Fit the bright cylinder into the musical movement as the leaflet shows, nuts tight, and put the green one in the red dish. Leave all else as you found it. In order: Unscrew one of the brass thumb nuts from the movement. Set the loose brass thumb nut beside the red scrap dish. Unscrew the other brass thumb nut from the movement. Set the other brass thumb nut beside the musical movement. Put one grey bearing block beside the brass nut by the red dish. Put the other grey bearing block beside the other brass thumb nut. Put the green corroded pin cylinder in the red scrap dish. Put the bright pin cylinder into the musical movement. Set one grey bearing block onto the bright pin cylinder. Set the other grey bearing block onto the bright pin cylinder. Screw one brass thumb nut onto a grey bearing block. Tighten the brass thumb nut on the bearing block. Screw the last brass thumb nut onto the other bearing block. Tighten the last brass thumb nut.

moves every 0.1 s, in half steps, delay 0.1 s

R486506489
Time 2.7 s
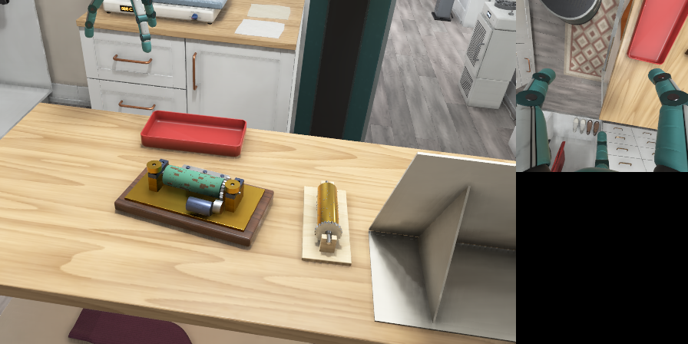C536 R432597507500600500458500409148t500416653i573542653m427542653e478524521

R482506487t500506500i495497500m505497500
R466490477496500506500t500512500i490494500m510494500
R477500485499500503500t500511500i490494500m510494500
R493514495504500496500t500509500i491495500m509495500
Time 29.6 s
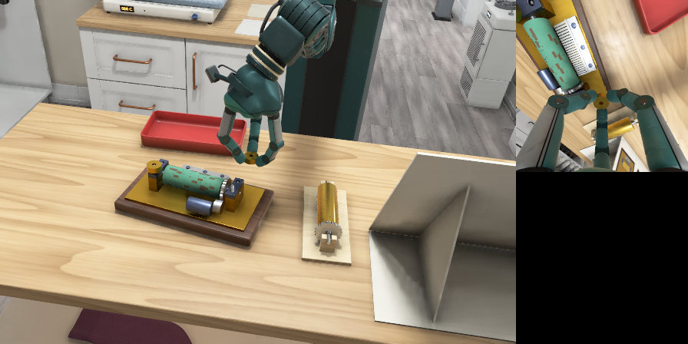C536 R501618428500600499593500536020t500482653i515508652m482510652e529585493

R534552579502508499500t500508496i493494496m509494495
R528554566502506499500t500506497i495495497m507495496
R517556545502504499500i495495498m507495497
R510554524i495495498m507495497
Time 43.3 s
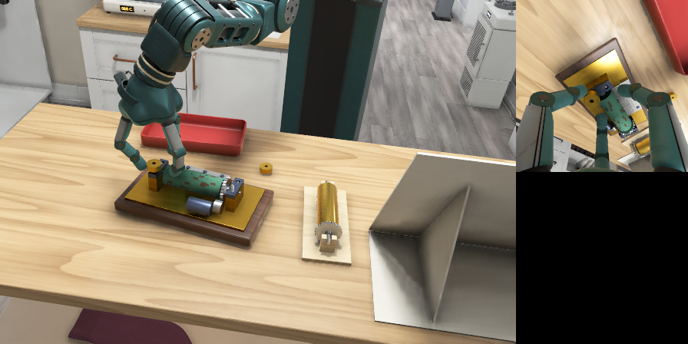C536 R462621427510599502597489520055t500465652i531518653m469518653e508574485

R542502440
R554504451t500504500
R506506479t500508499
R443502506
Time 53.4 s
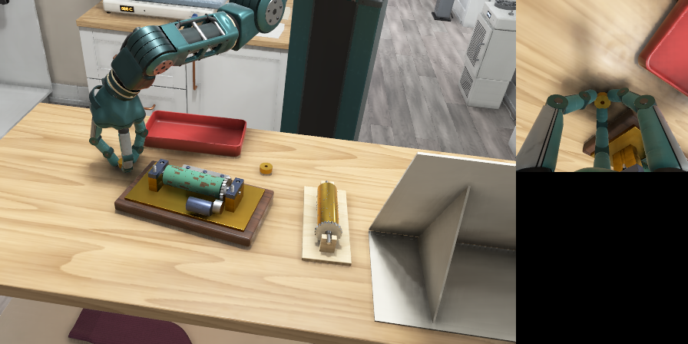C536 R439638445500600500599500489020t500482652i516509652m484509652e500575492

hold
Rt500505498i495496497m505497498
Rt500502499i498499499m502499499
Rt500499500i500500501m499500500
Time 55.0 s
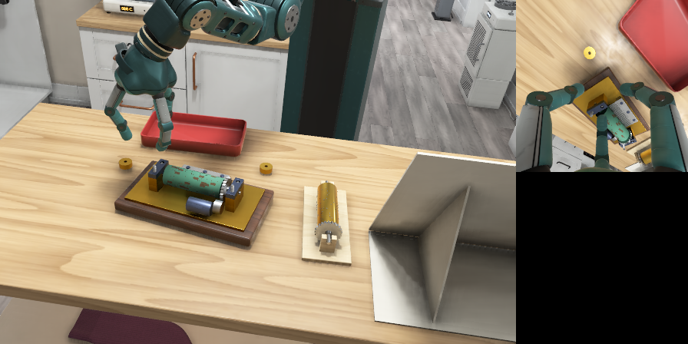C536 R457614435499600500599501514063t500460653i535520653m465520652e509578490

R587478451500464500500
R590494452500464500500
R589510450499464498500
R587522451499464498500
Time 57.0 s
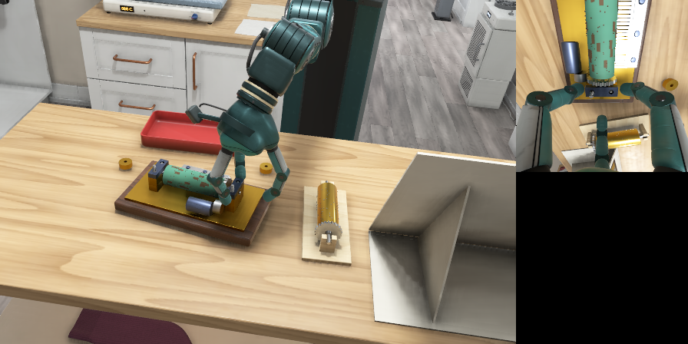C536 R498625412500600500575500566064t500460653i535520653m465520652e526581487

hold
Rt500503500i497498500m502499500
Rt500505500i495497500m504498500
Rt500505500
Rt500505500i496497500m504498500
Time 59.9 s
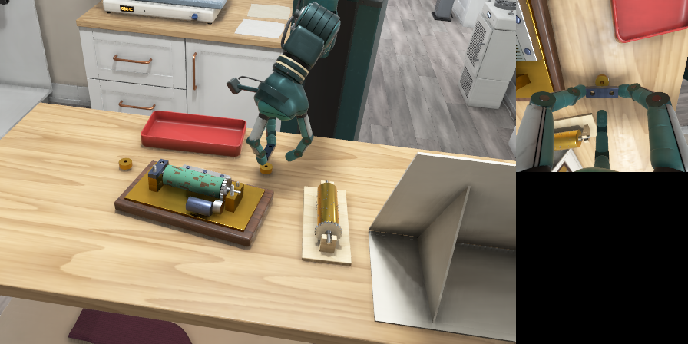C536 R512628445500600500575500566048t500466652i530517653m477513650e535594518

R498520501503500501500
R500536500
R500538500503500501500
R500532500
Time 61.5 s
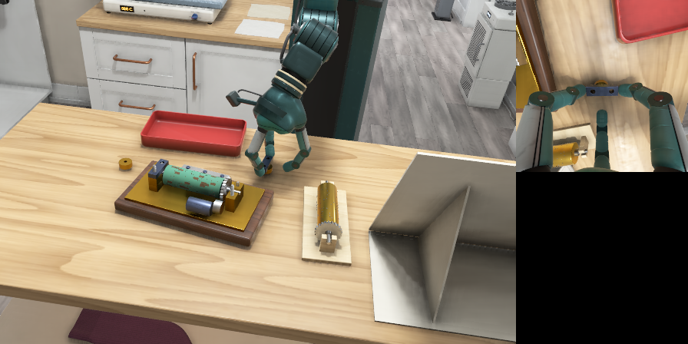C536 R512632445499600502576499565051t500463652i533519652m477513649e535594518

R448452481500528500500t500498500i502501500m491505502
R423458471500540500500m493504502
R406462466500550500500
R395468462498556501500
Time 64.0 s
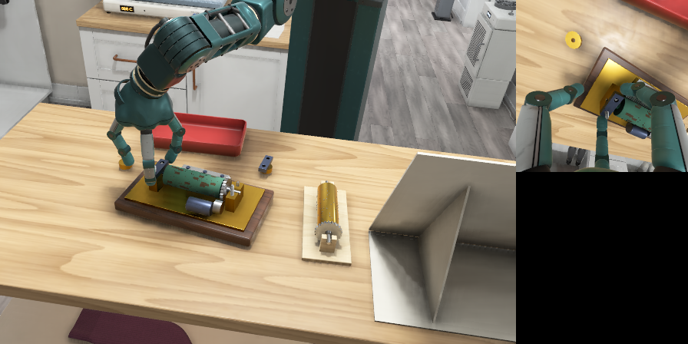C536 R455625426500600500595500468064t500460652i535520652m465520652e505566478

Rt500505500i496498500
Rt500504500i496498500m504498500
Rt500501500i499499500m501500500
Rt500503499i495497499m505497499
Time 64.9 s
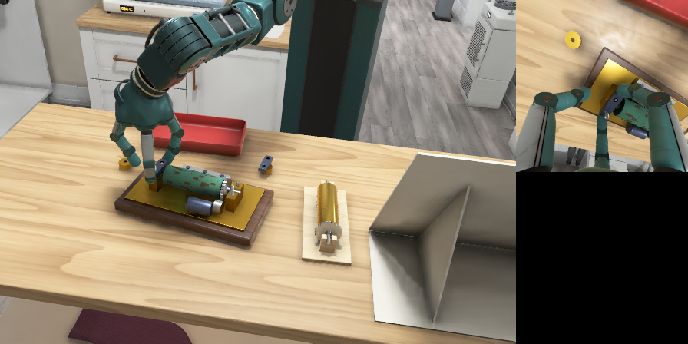C536 R455625426500600500595500468048t500473650i530517652m470517652e505566478

R500480500t500494502i499499501m502499501
R500468500
R498464501i498499501
R492472506m504498500
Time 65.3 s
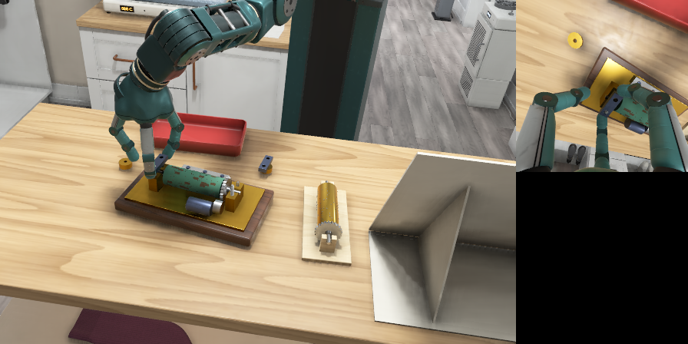C536 R455620426500600500595500468052t500468652i531518653m469518653e505566478

R481482516i496498499m504498499
R465498533i495497499m505497499
R448516552
R436534565i495497498m505497498
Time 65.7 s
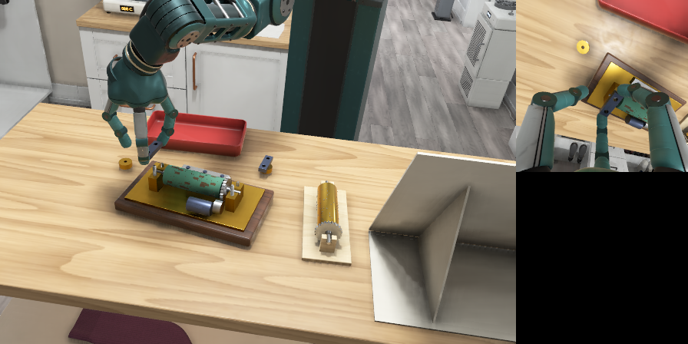C536 R452617429500600500595500468052t500467652i531518653m470518653e503567480

R434546565i494497498
R443548557m506497498
R456540542i494496498
R475526526m506496498
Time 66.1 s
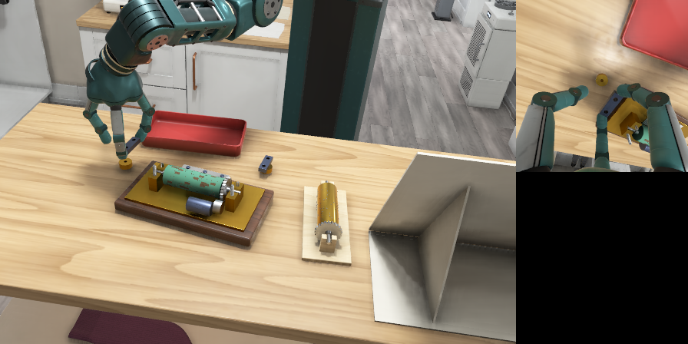C536 R438626444501600500595499468052t500467652i530518653m470517653e497571488

R490512512i493496498m507496498
R498504501
hold
Ri492496497m508496497
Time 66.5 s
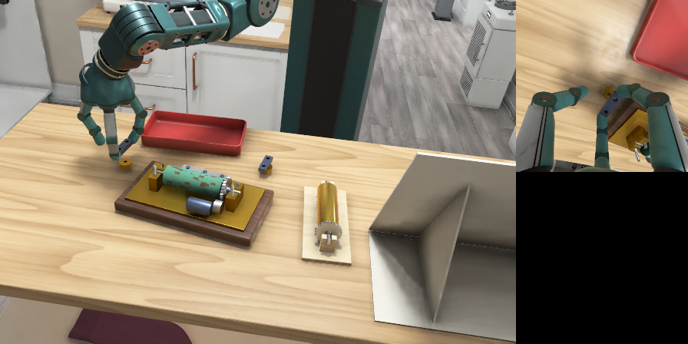C536 R435628446500600500595500468052t500467652i530517653m470517653e496571489

hold
Ri492495497m508495497
R500500500
Ri491495497m509495497
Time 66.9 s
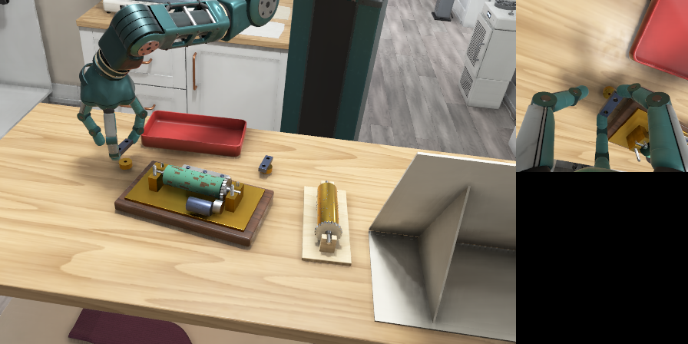C536 R435628446500600500595500468051t500467652i530517652m470517652e497571489

hold
hold
R500520500499500503500i490494497m510494497
R500536500496500506500
R503540501
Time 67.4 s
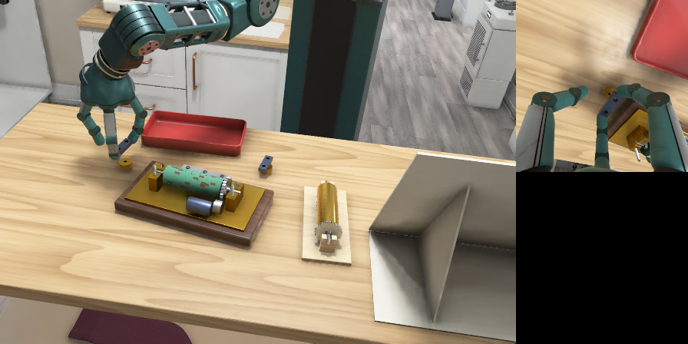C536 R435630446499600500595501468051t500467652i530517652m470517652e497572490

R502532499
R502520499i489494497m511494497
hold
hold
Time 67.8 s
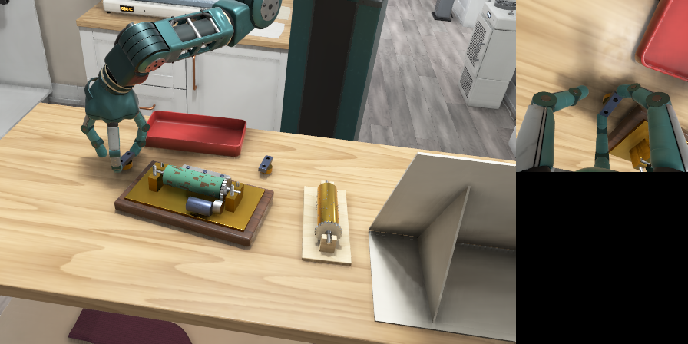C536 R436635446497600499595502468051t500467652i530517652m470517652e498572490

Rt500496500i492495498m508495498
Rt500492500i496498498m504498498
R497502499i497498498m503498498
R497496499i498499498m502499498
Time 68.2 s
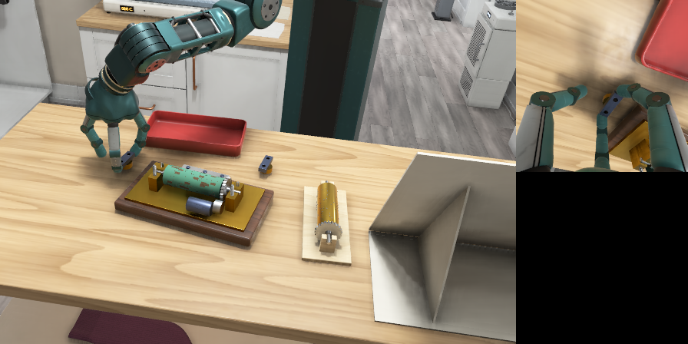C536 R436635446497600498595502468055t500462652i530517652m470517652e498572490

R500476500i498499499m502499499
R505458497500498500500i499499499m501499499
R516448488500494500500i499500500m500500499
R530446479502488499500i501500500m499500500
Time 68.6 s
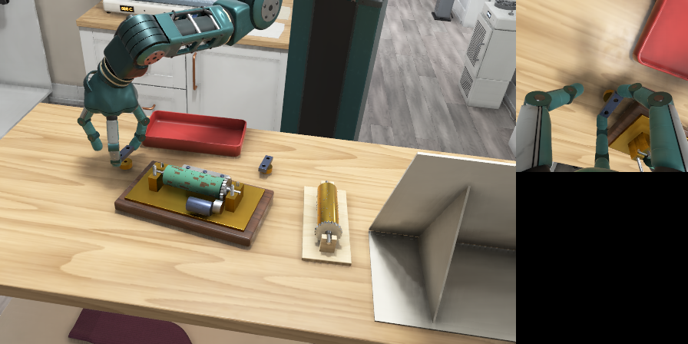C536 R436631446497600498595502469058t500459652i531518652m469518652e498573491

R548444466502482499500
R562446454502476499500i501501500m499501500
R572452447501474497500i502501500m498501500
R578462444501472497500i503502501m497502501
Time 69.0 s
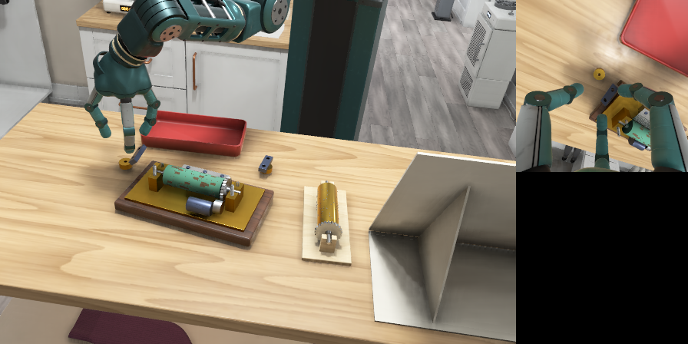C536 R445618439497600499598502481060t500459652i532518652m468518651e503574488

R581476443502470499500
R585492441504468498500
R581510443503468496500
R574520446501472497500
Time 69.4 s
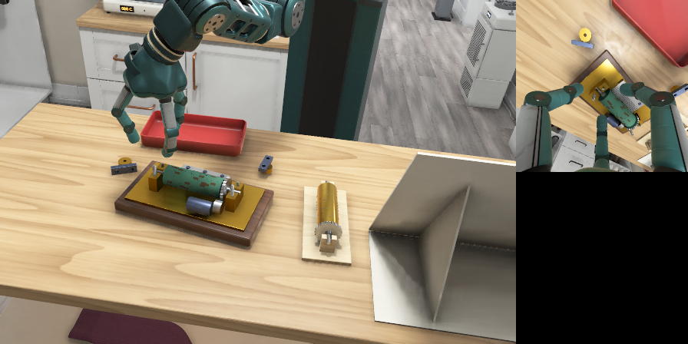C536 R464613425499600500600501505064t500459652i534520653m465520652e512574482

R559522458499478498500
R541518469499484498500
R522512485
hold
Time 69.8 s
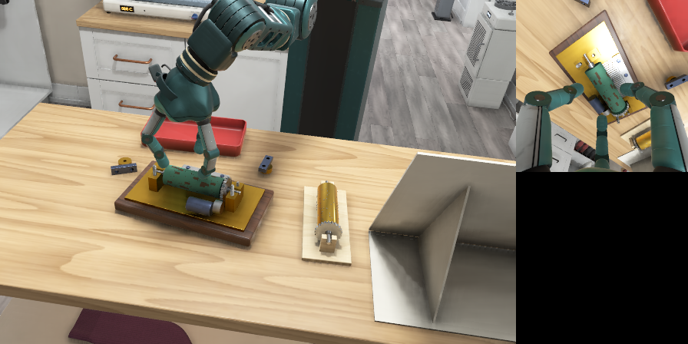C536 R475616417500600500598500520064t500459652i535520653m465520652e516573480

hold
hold
hold
R500518500t500502500i498499500m502499500
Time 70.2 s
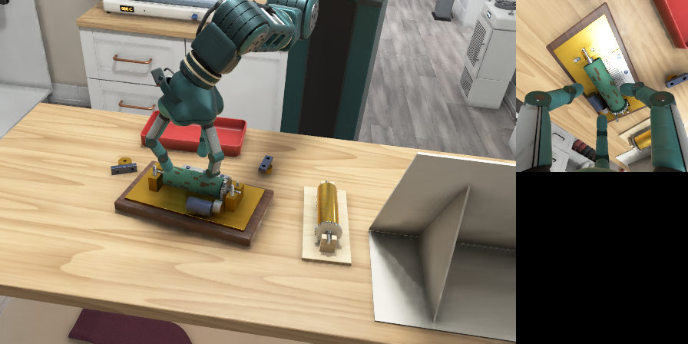C536 R475617417500600500598500520064t500459652i535520653m465520652e516574480

R500534500t500504500i495497499m505497499
R500540500t500515496i481489494m519489494
R500538500t500502500i497498500m503498500
R500536500t500498501i504502501m497502501
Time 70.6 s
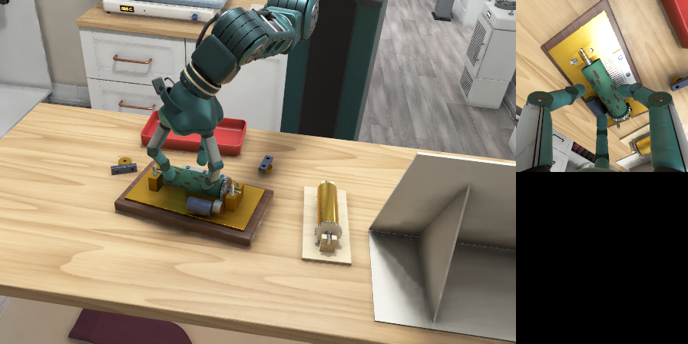C536 R475622417500600500598500520051t500465652i529517651m471517651e516574481

R500532500
R499520498i507504501
Ri503502500
Ri501500500m498501501
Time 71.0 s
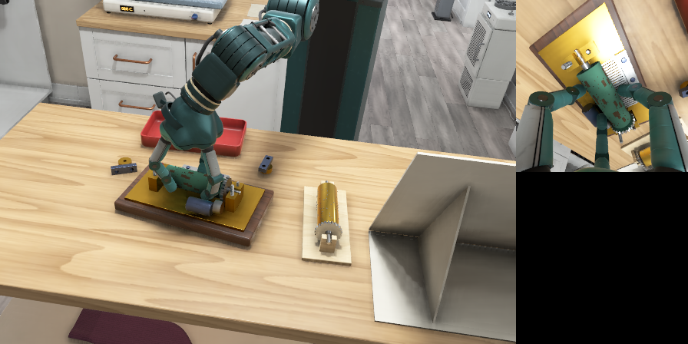C536 R476627417500600500598500520056t500463653i532519652m469518652e517575481

hold
Rt500503500i498499500m501499501
Rt500505500i496498500m504498500
Rt500505500i496498500
Rt500505500i496498500m504498500
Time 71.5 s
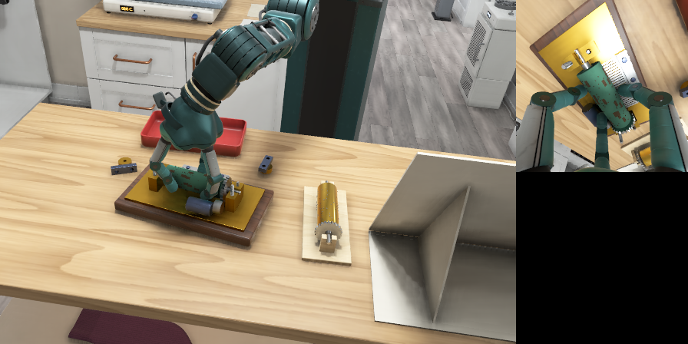C536 R475627417500600500598500520052t500467653i531518652m471517652e517575482

Rt500501500i499500500m501500500
Rt500505498i494496498m506497498
Rt500510496i486492495m513492495
Rt500516494i479488491m520489491
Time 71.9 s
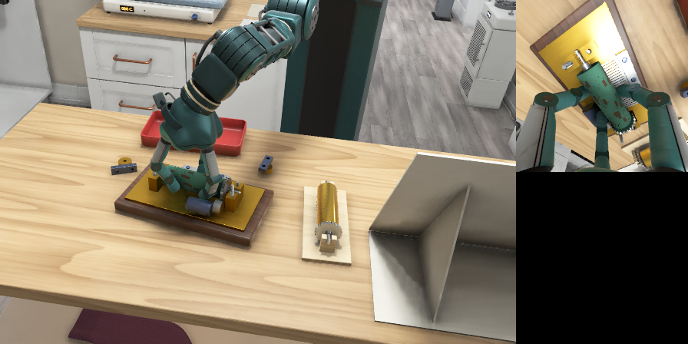C536 R475627416500600500598500520044t500471651i529517652m476514651e517575481

R500500500
R501482502
R501464502t500508497i480489492m513493494
R499454503t500506497i482489493m510494495
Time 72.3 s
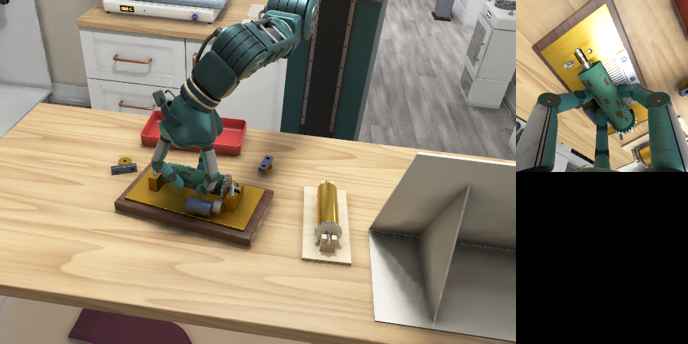C536 R475625416500600500598500520037t500477650i530517652m480511650e517575481

R498456505t500504498i483490494m508496496
R498462519500498500500t500503499i485491495m506496497
R496472538500494500500
R491482569500492500500i484491494m507496497
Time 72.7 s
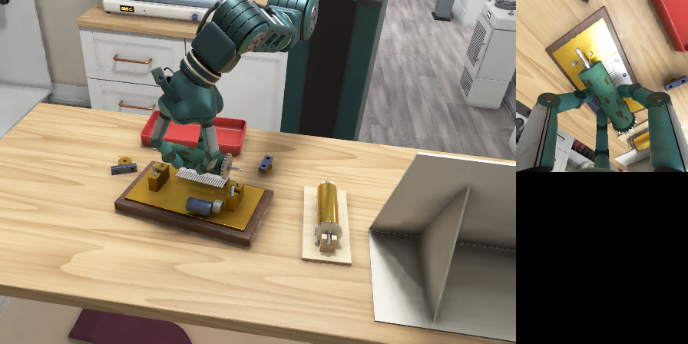C536 R475616420500600500598500522038t500476650i531518652m480511650e517576484

R487490593500490500500
R485498607502488499500i485491495m506496498
R487506611502486499500t500503499i486492495m505497498
R485516612502488499500t500502499
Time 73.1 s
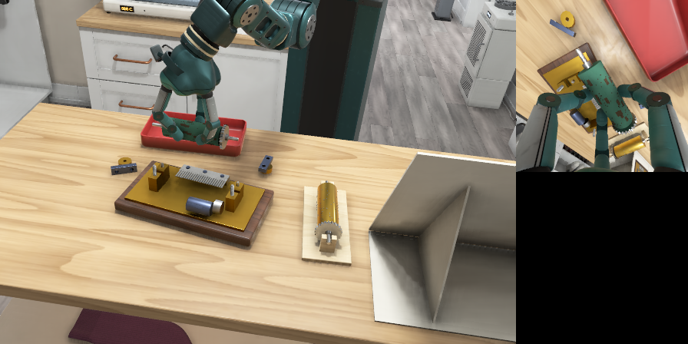C536 R473615442500600500595500530038t500476650i531518652m480512650e518586500

R485524607502488499500i487492495m505497498
R485530603500488500500t500501499i487493496m504498498
R487534597500488500500t500502499m505497498
R489530579502492499500t500503499i485491495m506496497
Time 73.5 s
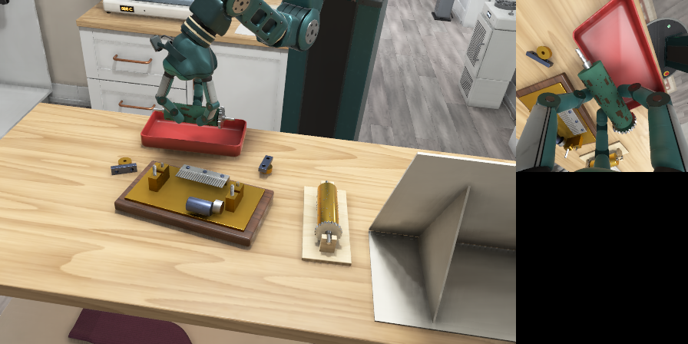C536 R470620464500600499592500538039t500476650i531518652m480512650e523593517

R493522554503494501500t500505498i482490493m509495496
R497512526t500506498i481489493m510494496
R500506509i482490493m509495496
Rt500505498
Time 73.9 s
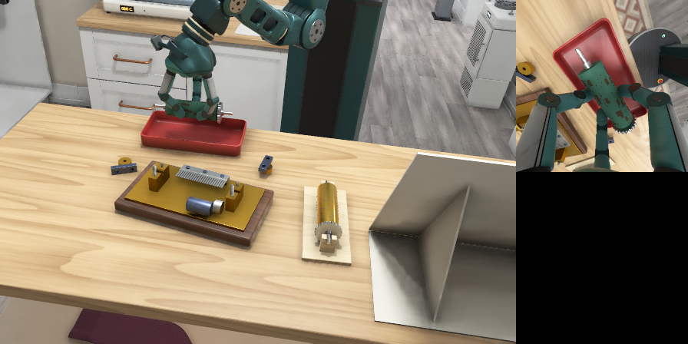C536 R469623471500600500591500541038t500477650i531518652m481511650e526594522

Rt500504499i483490494m507496497
R499504498t500503499i485491495m506497497
R500518496500502500500t500502499
R503532492500504500500t500502499i486492495m505497498
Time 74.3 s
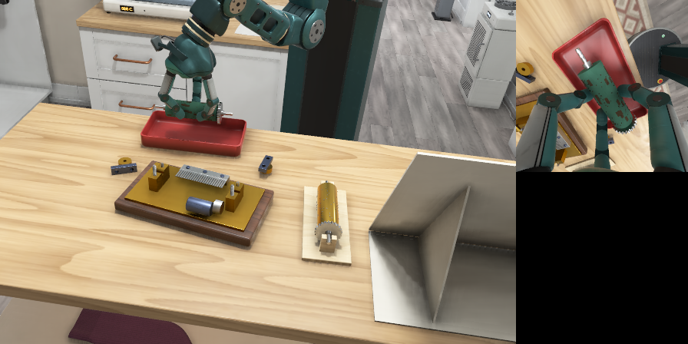C536 R469624471500600500591500540038t500476650i531518652m480511650e526594522

R504538494t500501499i487492495m504498498
R501536497t500502499i486492495m505497498
R500536500t500504499i484491495m507496497
R500532500t500506498i482489493m510494496
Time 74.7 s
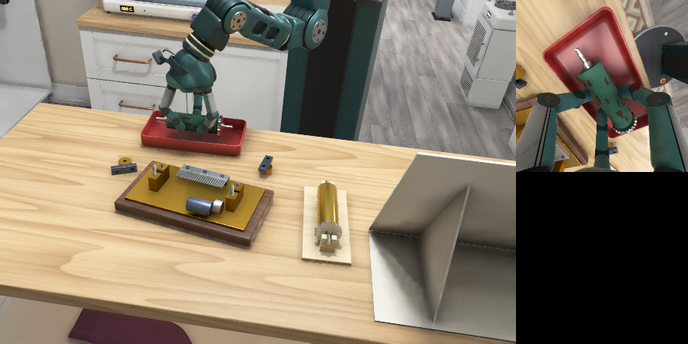C536 R469632470500600501592500539038t500476650i531518652m480512650e528595524

R500520500t500507497i481489492m510494495
Rt500505498i482489493m509495496
Rt500504499i484491494m507496497
Rt500503499m506497497
R500502500t500502499i485491495
Rt500499500i489493496m501499499
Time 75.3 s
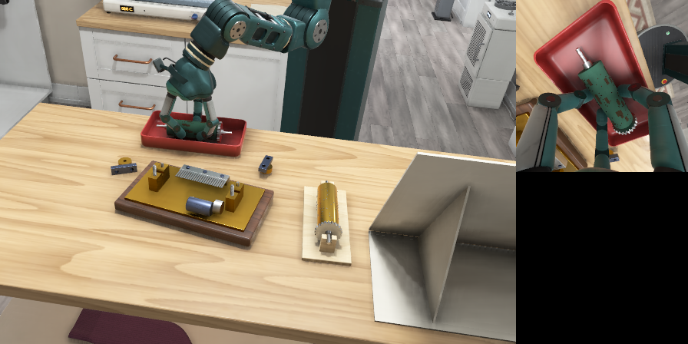C536 R469634470500600500592500539038t500477650i531518652m480511650e528595524

Rt500492502i496498499m494504502
Rt500487502i501501500m488507503
R500496500t500487502i502501500m488507503
R500476500t500490501m489506502
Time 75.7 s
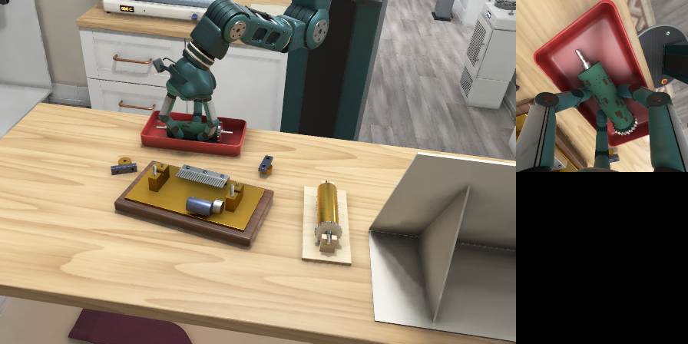C536 R469634470500600500592500539050t500467652i531518652m473516652e528595524

R502454499t500497500m496503500
R508446494499498498500
R518448482499496498500t500502500m501499500
R540460463500490500500
